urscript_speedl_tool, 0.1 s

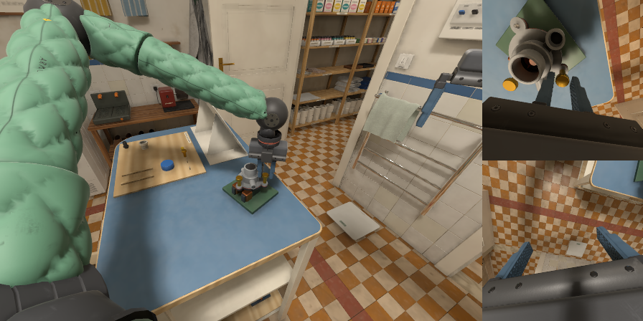R 404 157 312, 0 100 0, -77 0 64, 110. L 80 408 486, 0 100 0, 98 0 -20, 27. Base. Head 26 36. Camera 1371, 0 59 81, 100 0 0

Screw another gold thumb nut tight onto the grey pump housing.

speedl(in_tool([0.000, 0.000, 0.000, 0.00, 0.00, 0.00]), a=5) # right
rq_move(0) # right
speedl(in_tool([0.000, 0.000, 0.000, 0.00, -0.01, -2.14]), a=5) # left
rq_move(192) # left
set_base([0.000, 0.000, 0.00])
set_head([0.00, 0.00])
